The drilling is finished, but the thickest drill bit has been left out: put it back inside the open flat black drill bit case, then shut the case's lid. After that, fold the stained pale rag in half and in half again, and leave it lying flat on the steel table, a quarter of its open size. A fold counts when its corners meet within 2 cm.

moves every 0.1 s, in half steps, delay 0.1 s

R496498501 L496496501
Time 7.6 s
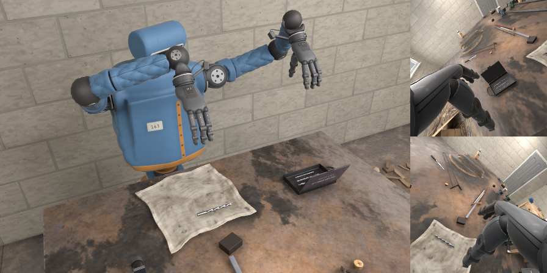C531 R489631485500600500536500407096t517487622i529606624m506607625r482607621e403604505 L583628562500600500464500593096t517513622i529394623m506393625r482393621e577626647

R497492503 L497492503
R495476504e502484506 L495478506e495472510
R495458506e501468510 L495460506e490446515
R495446506498500499500e503458512 L495446506498500499500e485428519
R497448503e506458513 L497446503e484424517
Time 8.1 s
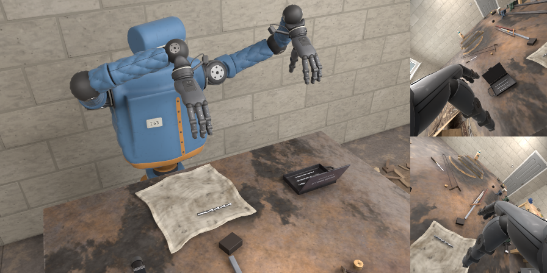C531 R488625486500600500536500407096t517487622i529606624m506607625r482607621e403600507 L583622562500600500464500593096t517513622i529394623m506393625r482393621e576620648

R498454501e505460511 L498452501e487430512
R498458499e505462509 L498458499e490438509
R498458499e503462510 L498456499e491438507
R498464499e502462508 L498460501e493442506
R498476499502500499500e501472504 L498476501500500500500e497458505
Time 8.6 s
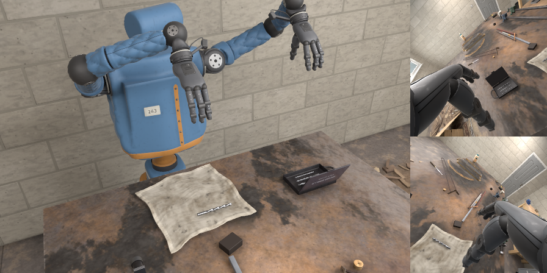C531 R489613486500600500536500407096t517487622i529606624m506607625r482607621e403588510 L583610562500600500464500593096t517513622i529394623m506393625r482393621e572602652

Le500482500
R498500499 L498498499
hold
hold
hold
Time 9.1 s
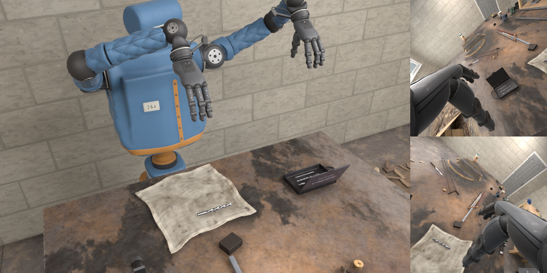C531 R489611485500600501536501407096t517487622i529606624m506607625r482607621e403585510 L583609562500600500464500593096t517513622i529394623m506393625r482393621e572597653

L495496504
Lr500505501
Lr502527499
Lr505559478
Lr504558453
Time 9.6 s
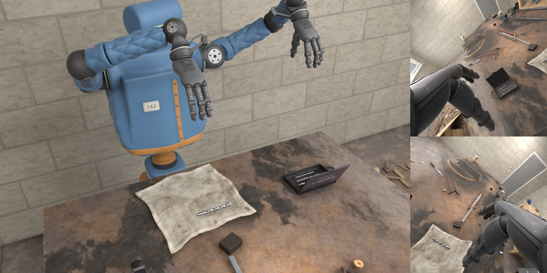C531 R489611485500600500536500407096t517487622i529606624m506607625r482607621e403584510 L583608562500600500464500593096t517513622i529394623m506393625r485425618e572597653

Lr502535450
hold
hold
Lr500500496
hold
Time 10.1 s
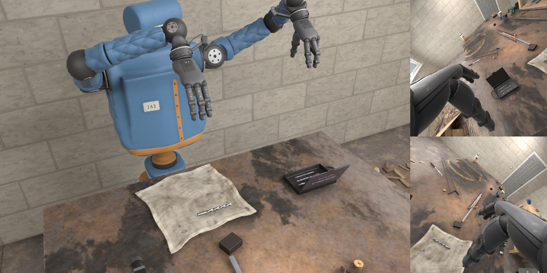C531 R489611485500600500536500407096t517487622i529606624m506607625r482607621e403584510 L583608562500600500464500593096t517513622i529394623m506393625r487460568e572597653

Rr500495501
Rr502473499
Rr505441478
Rr504442453
Rr502466449
hold
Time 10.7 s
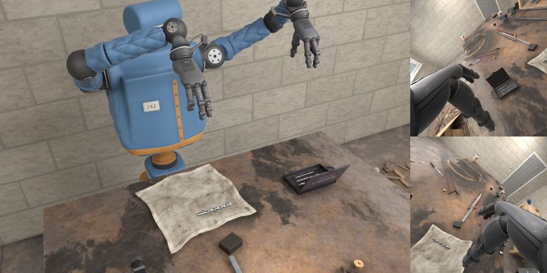C531 R489611485500600500536500407096t517487622i529606624m506607625r487549600e403584510 L583608562500600500464500593096t517513622i529394623m506393625r487460567e572597653

Rr500499491
Rr500500497
R497498503
R497500505501500498500
R502502508507500494500
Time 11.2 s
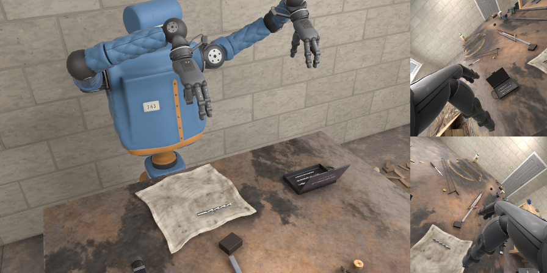C531 R489611486500600501536500407096t517487622i529606624m506607625r487540567e403584510 L583608562500600500464500593096t517513622i529394623m506393625r487460567e572597653

R507506510511502488500e496510495
R511510516518502484500e492510494
R514514521525502478500e489512491
R518512528530504475500e487516489
R520510532537508471500e483522486
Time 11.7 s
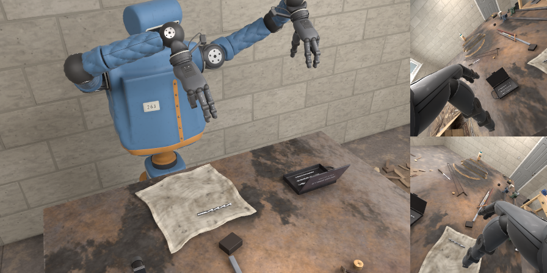C531 R493614490515598517535511407096t517487622i529606623m506607625r487540567e401587509 L583608562500600500464500593096t517513622i529394623m506393625r487460567e572597653

R521506538544510466500e479528483
R522500541552512462500e474530482
R521492544559516460500e472530483
R518482541568520460500e472532483
R515470537576522459500e470534484
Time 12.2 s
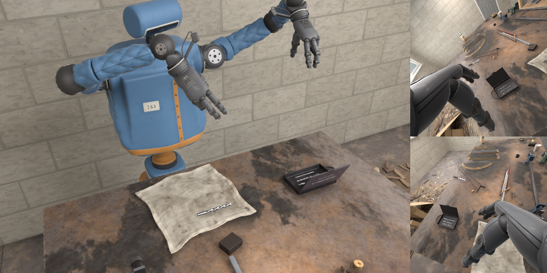C531 R501614502548569554533543416096t517487622i529606623m506607625r487540567e395593505 L583608562500600500464500593096t517513622i529394623m506393625r487460567e572597653

R511458530582526460500e466542483
R505446517591530461500e465540485
R496438501600532463500e459544487
R487436483607532465500e457546487
R477434463611532468500e456546492
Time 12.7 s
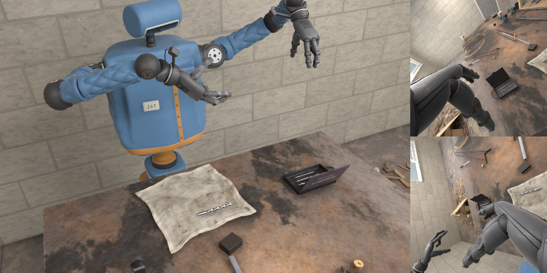C531 R504598506578491562539584463096t517487622i529606623m506607625r487540567e384603501 L583608562500600500464500593096t517513622i529394623m506393625r487460567e572597653

R466442441617532473500e455550494
R456450421623532473500e451550497
R446470407628530474500e452546501
R436492394630530475500e451550504
R428514388630530475500e450546508
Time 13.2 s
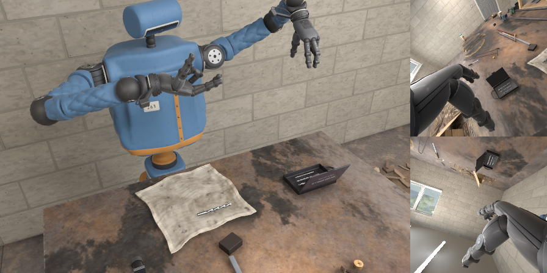C531 R494584483576437487562565544096t517487622i529606623m506607625r487540567e371615500 L583608562500600500464500593096t517513622i529394623m506393625r487460567e572597653

R424544387632528474500
R419562392630528473500
R416590403628528474500
R413604421626530474500
R412616440622532475500
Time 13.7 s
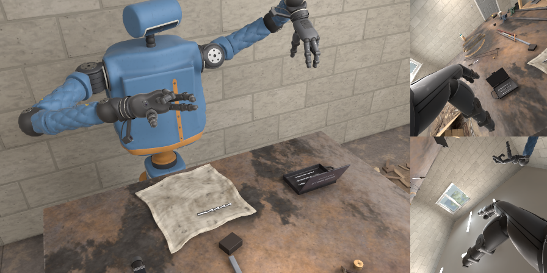C531 R472603451551491414582476552096t517487622i529606623m506607625r487540567e357626503 L583608562500600500464500593096t517513622i529394623m506393625r487460567e572597653

R412624461618532475500
R426622482605534480500e464518519
R447604497588536487500e485500506
R460590505574538491500e496496501
R462580513565538494500e498496501
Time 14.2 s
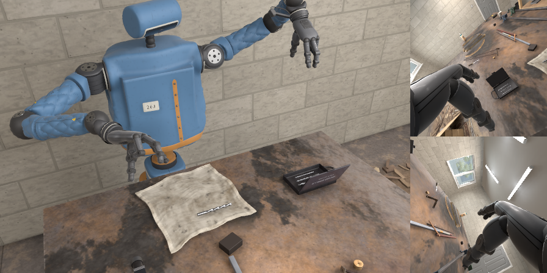C531 R452638444529566430579442479096t517487622i529606623m506607625r487540567e346632508 L583608562500600500464500593096t517513622i529394623m506393625r487460567e572597653

R462574519559538495500e500496500
R460568522553538497500e498498501
R459562524546536499500e498498501
R461556524540534501500e499494498
R464546525535532500500
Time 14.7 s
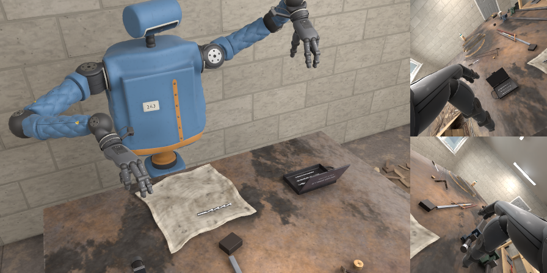C531 R441659451513593464560464429096t517487622i529606623m506607625r487540567e345631509 L583608562500600500464500593096t517513622i529394623m506393625r487460567e572597653

R467536524532528501500
R469530523526524503500
R474524520520522503500
R480518516515518502500e502494499
R485512513511512501500
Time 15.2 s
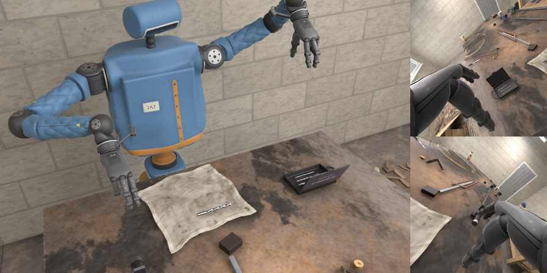C531 R433668457505599486540485410096t517487622i529606623m506607625r487540567e345631509 L583608562500600500464500593096t517513622i529394623m506393625r487460567e572597653

R488506508507508502500
R493504506
hold
hold
hold
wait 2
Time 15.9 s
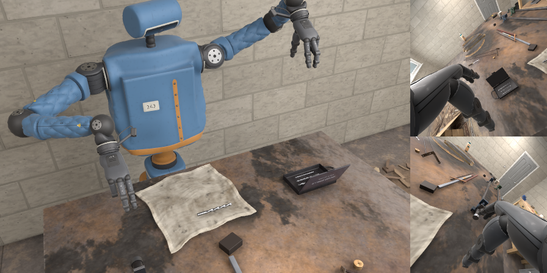C531 R431670459504599491536490407096t517487622i529606623m506607625r487540567e345630509 L583608562500600500464500593096t517513622i529394623m506393625r487460567e572597653

R497496503
hold
hold
R498496501
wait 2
L499500502
L503506503501498502500
L511514503500494506500
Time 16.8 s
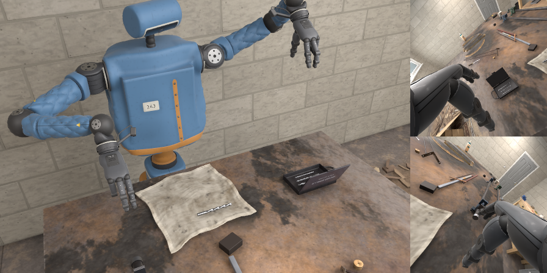C531 R431670459504599490536490407096t517487622i529606623m506607625r487540567e344630509 L583608562500600500464500593096t517513622i529394623m506393625r487460567e572597653

R499498502 L518522503498492509500
L519532501497490511500e510534499
L520544498496488514500e512540497
L521552494496486516500
L517560487497486520500
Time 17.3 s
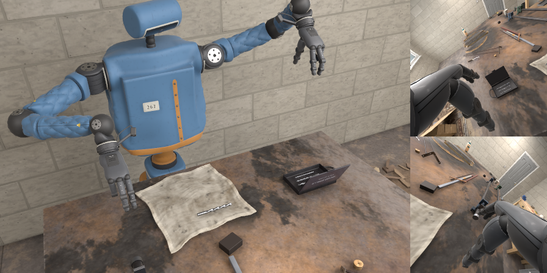C531 R431670459504599491536490407096t517487622i529606623m506607625r487540567e344630509 L588617561491600497456498590096t517513622i529394623m506393625r487460567e575605653

L512570478500486521500e515554479
L505578467500488521500e513556473
Re502502499 L494582458502490520500e514566463
L481584447501492518500e513570451
L464582433503494518500e511570437
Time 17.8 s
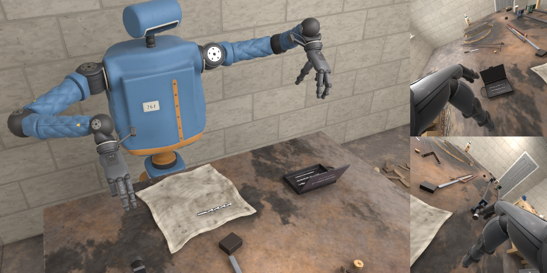C531 R431670459504599490536490407096t517487622i529606623m506607625r487540567e344630509 L590636553472596495447489584096t517513622i529394623m506393625r487460567e579622646

L448580421505496517500e508570419
L435568412504500513500e503558410
L422562408505504509500e498548405
L410552405505506503500e492536400
L400542404504508499500e486524394
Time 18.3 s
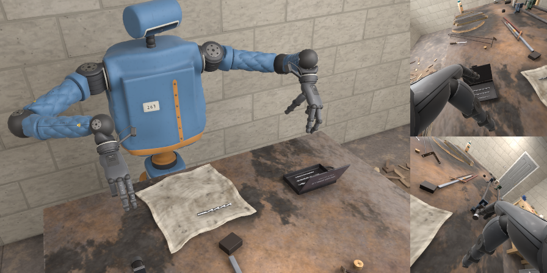C531 R431670459504599490536490407096t517487622i529606623m506607625r487540567e344631509 L575657531458591498448478583096t517513622i529394623m506393625r487460567e580638625

L392532408505510494500e480514393
L388522416504510491500e475502393
L388514422501510487500e471492398
L390508430499512484500e466484404
L395500439498512480500e461478407
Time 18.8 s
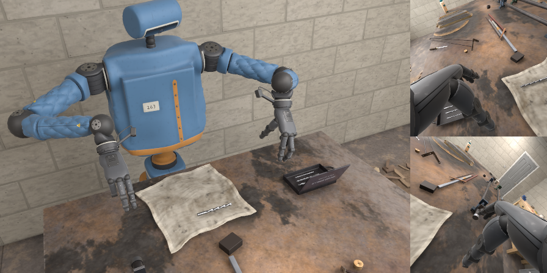C531 R431670459504599491536490407096t517487622i529606623m506607625r487540567e344631509 L547666506464593506454477586096t517513622i529394623m506393625r487460567e575640597

L402498449496510478500e462472417
L413496456494508479500e461468428
L423492464494508479500e461468438
L433490471493508481500e464468448
L444494479493508481500e466472456
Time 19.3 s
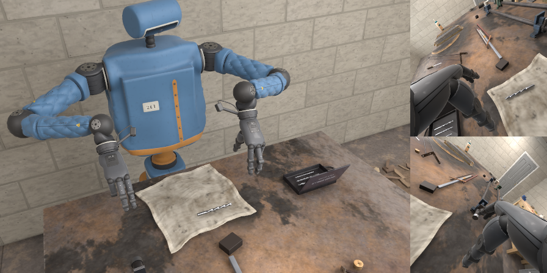C531 R431670459504599490536490407096t517487622i529606623m506607625r487540567e344630509 L522666492484599506459488591096t517513622i529394623m506393625r487460567e564632575

L455492482493506483500e468472461
L465492487494504487500e472478468
L475492493495504491500e479486479
L484494496496502495500e488492489
L492496500499502496500
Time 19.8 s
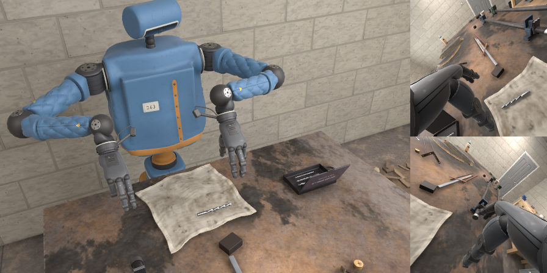C531 R431670459504599491536490407096t517487622i529606623m506607625r487540567e344631509 L511665486499600501463499593096t517513622i529394623m506393625r487460567e557626567

hold
L501498502
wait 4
L501496504
L502494506
hold
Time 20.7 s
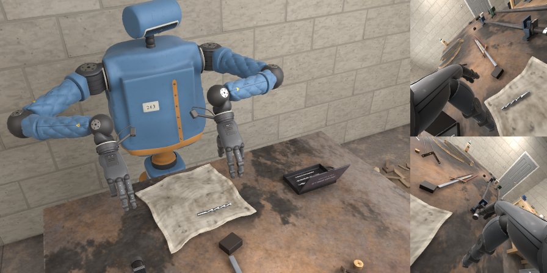C531 R431670459504599491536490407096t517487622i529606623m506607625r487540567e344631509 L510665486500600501464500593096t517513622i529394623m506393625r487460567e556625566

hold
L499498502
Rt500502501i500498501m500498500 Lt500498501i500502501m500502500
R501498502t500507502i499493501m500492500 L501502502t500493502i499507501m500508500
R501500502t500511502i499489501m500488500 L501506504t500489502i499511501m500512500
R501504504t500510501i499488500m500488500 L501508504t500490501i499512500m500512500
R501504504t500512500i499489500m500488500 L501510502t500488500i499511500m500512500
